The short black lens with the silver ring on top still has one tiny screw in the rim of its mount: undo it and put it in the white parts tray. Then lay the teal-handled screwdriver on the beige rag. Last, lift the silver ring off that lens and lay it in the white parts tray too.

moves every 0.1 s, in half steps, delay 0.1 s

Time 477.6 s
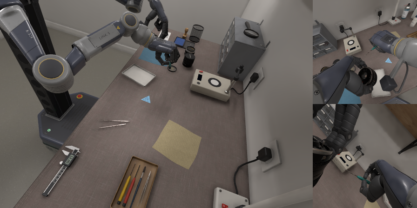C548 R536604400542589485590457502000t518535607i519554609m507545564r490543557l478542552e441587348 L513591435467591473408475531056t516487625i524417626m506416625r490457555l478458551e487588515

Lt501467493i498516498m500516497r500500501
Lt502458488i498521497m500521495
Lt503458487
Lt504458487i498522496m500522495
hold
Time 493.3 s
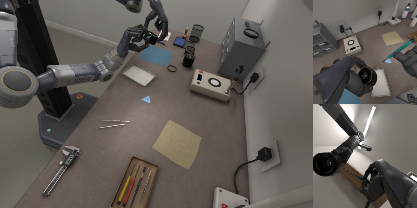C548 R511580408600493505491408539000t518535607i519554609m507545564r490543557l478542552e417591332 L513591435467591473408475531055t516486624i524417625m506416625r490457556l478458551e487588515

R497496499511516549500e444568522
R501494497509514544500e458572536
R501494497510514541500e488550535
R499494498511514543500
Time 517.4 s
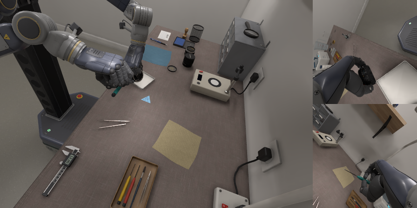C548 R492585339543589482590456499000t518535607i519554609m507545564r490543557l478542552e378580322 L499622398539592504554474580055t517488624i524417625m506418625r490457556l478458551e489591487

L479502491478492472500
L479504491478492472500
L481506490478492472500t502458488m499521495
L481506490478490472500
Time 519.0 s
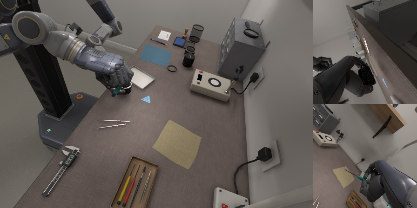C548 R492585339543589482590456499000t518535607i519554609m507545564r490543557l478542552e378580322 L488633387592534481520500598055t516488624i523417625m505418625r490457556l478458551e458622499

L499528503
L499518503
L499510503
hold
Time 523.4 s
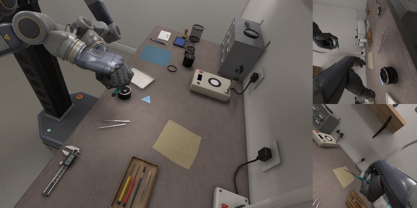C548 R492585339543589482590456499000t518535607i519554609m507545564r490543557l478542552e378580322 L484618388572569503479517596086t515503625i524403626m506403626r490460566l479461560e459620478

L507496501491478525500
L506496500491480525500
L506498500490480523500
L507498501490478523500
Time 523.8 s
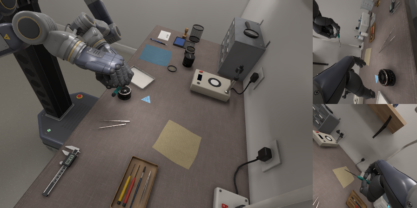C548 R492585339543589482590456499000t518535607i519554609m507545564r490543557l478542552e378580322 L485618387556582508461518590086t515503625i524403626m506403626r490460566l479461560e460618473

L507498501491478525500
L507498501489480526500
L507496501488480524500
L508498503490478523500
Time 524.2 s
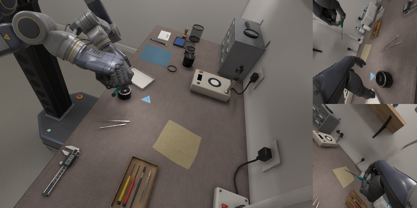C548 R492585339543589482590456499000t518535607i519554609m507545564r490543557l478542552e378580322 L486618387538592509443516581086t515503625i524403626m506403626r490460566l479461560e461617469

L507498501490478523500
L507498501491480525500
L507500501491480525500
L508502503490478523500
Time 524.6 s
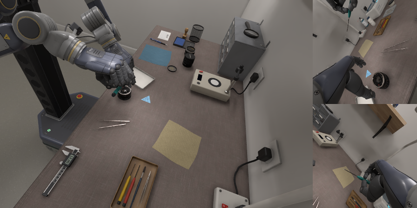C548 R492585339543589482590456499000t518535607i519554609m507545564r490543557l478542552e378580322 L488618387518598506428509569086t515503625i524403626m506403626r490460566l479461560e461615466

L508508503490478523500
L505518502491484521500
L503532503494490513500
L501530504498494505500
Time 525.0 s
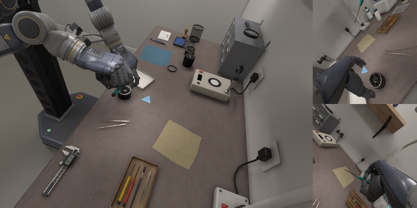C548 R492585339543589482590456499000t518535607i519554609m507545564r490543557l478542552e378580322 L488622387501600501419501558086t515503625i524403626m506403626r490460566l479461560e459616466

hold
hold
hold
hold
hold
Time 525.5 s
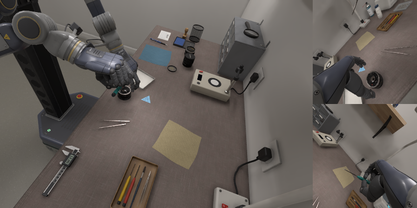C548 R492585339543589482590456499000t518535607i519554609m507545564r490543557l478542552e378580322 L489625387500600500418500557086t515503625i524403626m506403626r490460566l479461560e459617467

L500518504500488500500t500498500i500501500m500501500
L500538504500476500500t500491501i500504501m500504500r500500499l500500499
L497544503500478500500t500498500i500501500m500501500r499500500l501500500
L497540503499486498500t500491501i500505501m500505500r500500498l500500498
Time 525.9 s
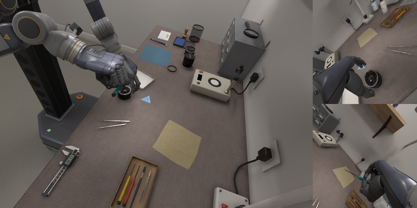C548 R492585339543589482590456499000t518535607i519554609m507545564r490543557l478542552e378580322 L489631387500600501411499546078t515498625i524405626m506405626r490460565l479461559e456619467

L499532503499492498500t500504499i500500499m500499499r500500501l500500501e496506510
L500524504500496500500m500499500l500500501
L501518504
L499514503
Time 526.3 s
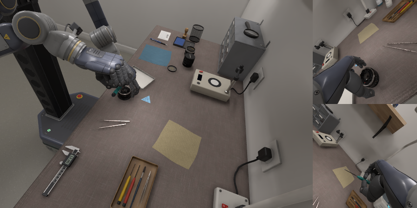C548 R492585339543589482590456499000t518535607i519554609m507545564r490543557l478542552e378580322 L489637388500600501409500542081t515501624i524405625m506405625r490460566l478461560e455620469

L498508501
hold
L499498503
Lt500495500i500505500m500504500
Lt500494500i500506500m500505500
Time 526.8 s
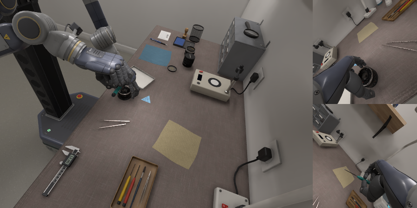C548 R492585339543589482590456499000t518535607i519554609m507545564r490543557l478542552e378580322 L489639387500600501409500542081t515502624i524405625m506405626r490460566l479461560e454620470

Lt500494500i500506500m500505500
Lt500494500i500506500m500505500
Lt500495500i500506500m500505500
Lt500495500i500506500m500505500
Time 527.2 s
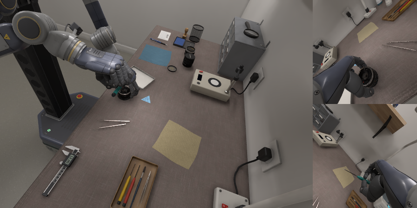C548 R492585339543589482590456499000t518535607i519554609m507545564r490543557l478542552e378580322 L489639388500600501409500542066t515494624i524414625m506412626r490460566l479461560e454620470

Lt500495500i500506500m500505500
Lt501500500i500500501m500505500
Lm500505500
Lm500505500
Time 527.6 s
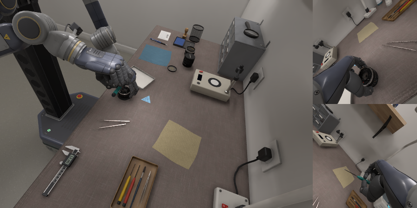C548 R492585339543589482590456499000t518535607i519554609m507545564r490543557l478542552e378580322 L489639388500600501409500542060t515492624i524416626m506418626r490460566l479461560e454620470

Lt500484499i499508499m500506498r500500499l500500499
Lt501467495i499515498m500512497r500500497l501500497
Lt502456489i498520496m500518494
Lt503458489m500519495r500500497l501499497
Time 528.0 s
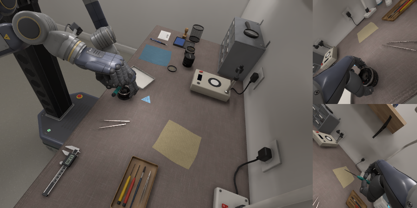C548 R492585339543589482590456499000t518535607i519554609m507545564r490543557l478542552e378580322 L489639388500600501409500542055t515489624i524418626m506419625r490460564l479461558e454620470

Lt504457488i498522496m500522494r500500497l501500497
Lr500500497l501500498
Lr500500497l500500498
hold
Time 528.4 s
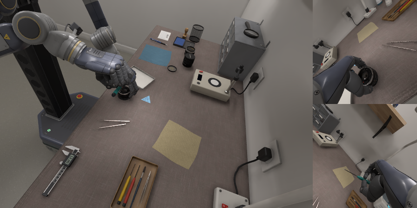C548 R492585339543589482590456499000t518535607i519554609m507545564r490543557l478542552e378580322 L489639388500600501409500542054t515488625i524419625m506420625r490460560l479461555e454620470

Lr500499497l500500498
hold
L499494503l500499498
L499488503
L498480501r499499499
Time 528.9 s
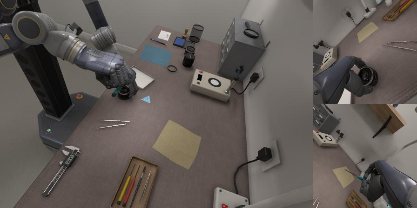C548 R492585339543589482590456499000t518535607i519554609m507545564r490543557l478542552e378580322 L489638388500600501409500542054t515488625i524419625m506420625r490459557l479460552e455620469

L498476501
L499470503m499521494r500499499l500499499
L499466503
L499478503
